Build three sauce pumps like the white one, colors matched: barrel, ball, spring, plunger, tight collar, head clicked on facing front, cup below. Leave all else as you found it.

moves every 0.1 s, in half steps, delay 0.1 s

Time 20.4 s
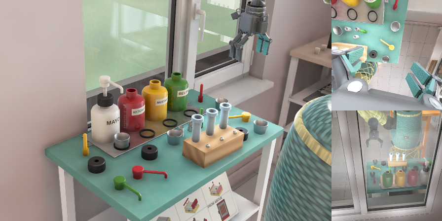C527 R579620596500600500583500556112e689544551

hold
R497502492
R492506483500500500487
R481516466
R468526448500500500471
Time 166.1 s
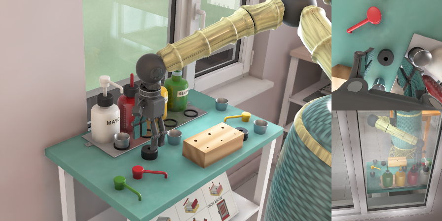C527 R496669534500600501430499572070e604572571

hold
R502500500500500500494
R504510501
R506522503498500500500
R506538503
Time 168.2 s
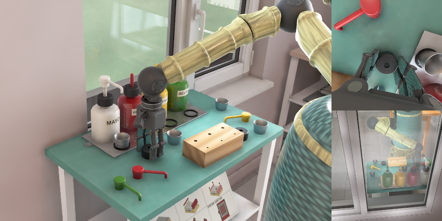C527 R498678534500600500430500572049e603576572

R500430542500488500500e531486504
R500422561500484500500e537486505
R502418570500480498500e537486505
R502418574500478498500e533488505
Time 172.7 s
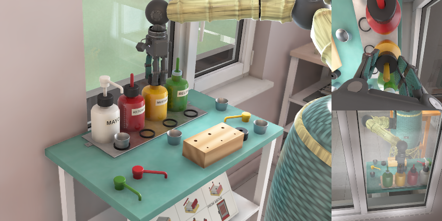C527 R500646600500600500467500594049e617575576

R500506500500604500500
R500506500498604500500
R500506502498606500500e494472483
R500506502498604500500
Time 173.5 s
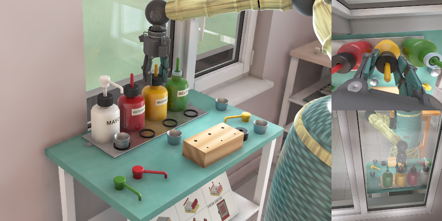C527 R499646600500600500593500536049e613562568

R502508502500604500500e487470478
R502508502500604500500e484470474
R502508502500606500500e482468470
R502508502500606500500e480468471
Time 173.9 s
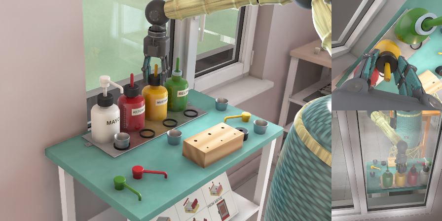C527 R499646600500600500592500461049e609555563

R504508501500604500500e477468469
R504508501500604500500e475468465
R504508501500604500500e473470463
R504508501500598500516e473472465
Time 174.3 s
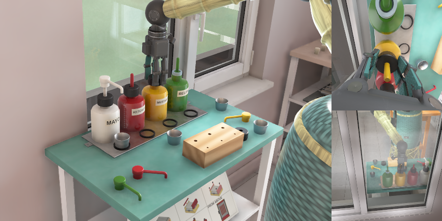C527 R499646600499600500539500408049e605548556

R504508501500560498500
R502502502500514500500
R500498500500460500500
R500498500500418500500e525524531
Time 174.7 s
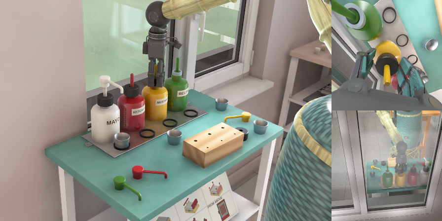C527 R500647600500600500496500400065e601545552

R498500500500400500500
R500500500500396500500e530534538
R500498498500396502500
R500500500500396500500e525534535
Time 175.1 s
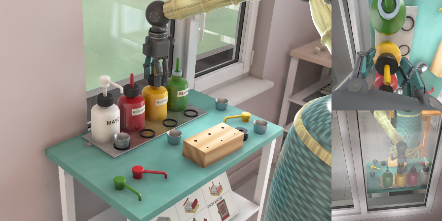C527 R500647601500600500559500420065e606551558

R500500500500398500500
R498502498500398500500e520536529
R498500498500396500500
R500500500502396500500e518534526
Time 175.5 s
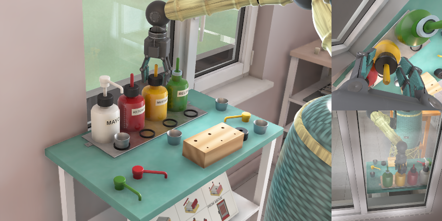C527 R500647600500600500599500483065e611558565

R500500500502398500500
R500500500500398500500e515534522
R498500500500396500500
R500500500500396500500e513532520
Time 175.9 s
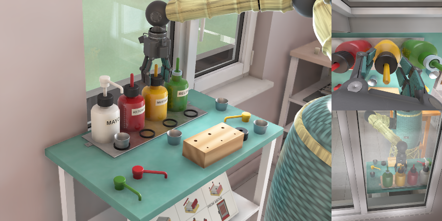C527 R500647600500600500582500557065e614565570

R500498498500398500500
R500500498500398500500e509532519
R500500500500396500500
R500502500500396500500e508530515
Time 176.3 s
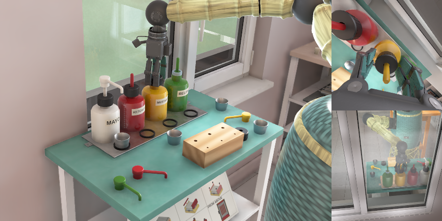C527 R500646600500600500520500598065e616571574

R498500498502398500500
R500500498502398500500e506528513
R500498498500396500500
R500500500500396500500e506526511
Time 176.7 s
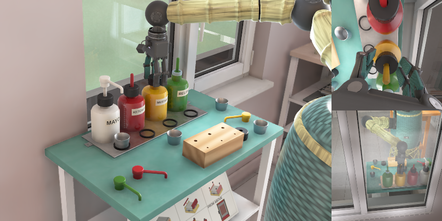C527 R500647600500600500446500584065e618577577

R498498500500398500500
R500500498500404500478e503524510
R500500498500440500500
R500502500502488500500
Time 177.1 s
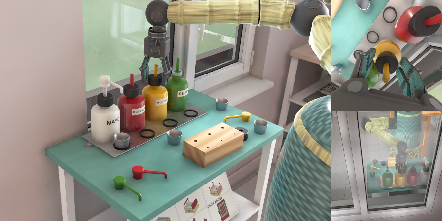C527 R500647600500600499403500525060e618582579

R500500500500544500500
R500500500500584500500e499484494
R500500500500600500493
R500500500500604500504e497478490
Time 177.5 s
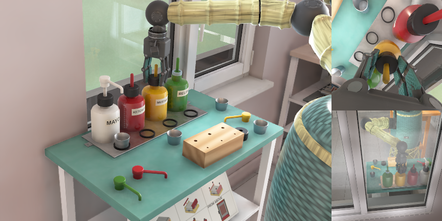C527 R500647600499600500411500546048e618581579

R500502500500604500500
R500502500500602500500e494476489
R500502500500602500500
R500502500498604500500e494474487
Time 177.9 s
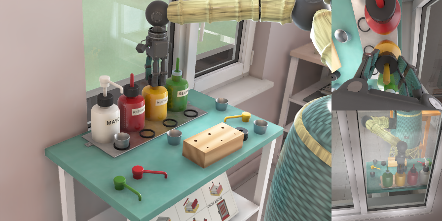C527 R500647600500600500468500595048e617575576

R500502500498604500500
R500502500498604500500e494476487
R500502502498604500500
R502502502498604500500e492474485
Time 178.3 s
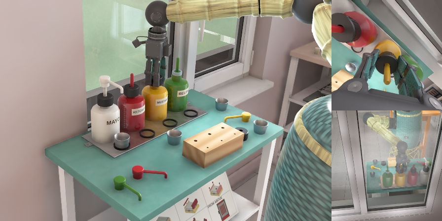C527 R500647600500600500543500590048e616569573

R502502502498604500500
R502502502498602500500e491472481
R502502502498602500500
R502502502500604500500e489472479
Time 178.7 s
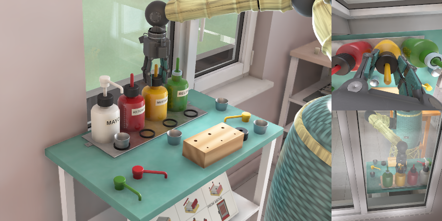C527 R499647600500600500594500535048e613563569

R502502502500604500500
R502502502500604500500e486468474
R502502502500604500500
R502502502500604500500e482468470
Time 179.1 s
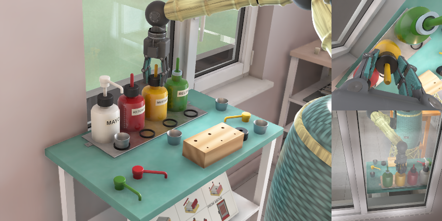C527 R499647600500600500592500460048e610556564

R502502502500604500500
R504504501500602500500e475468467
R504504501500602498500e473470465
R504504501500596498500
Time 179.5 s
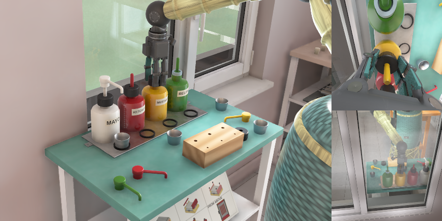C527 R499647600499600500538500408048e605549557

R504504501500562498500e471476466
hold
hold
R505502503500500498500
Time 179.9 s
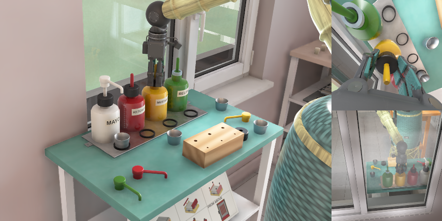C527 R499647600499600500493500400048e601544551

R500500500500500500500
hold
hold
hold
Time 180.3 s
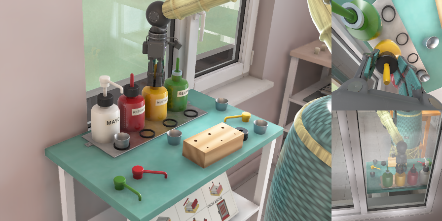C527 R499647600498600500492500400048e600544550

R500500500500500500500
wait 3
R500500500500498500516
R502502502500496498500
R502502502500488498500
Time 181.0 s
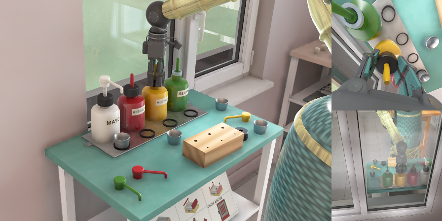C527 R499647600499600500492500400051e600544550

R502502500500454498500
R500500498500418500500e527524533
R500500500500400500500
R500500500500396500500e530534540
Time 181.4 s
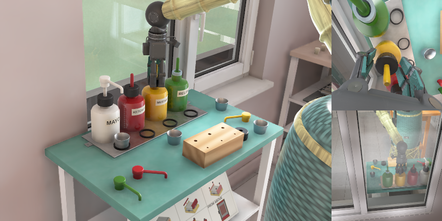C527 R499647600500600500525500403064e603547554

R498498498500396500500
R500500500500398500500e525534535
R500500500500398500500
R500502498500396500500e523536531
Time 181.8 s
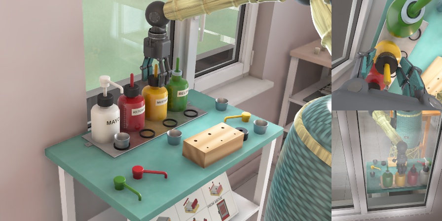C527 R499647600500600500585500448064e608554562

R498500498500396500500
R500500500500398500500e518534526
R498498498500398502500
R500500498500396500500e515534524
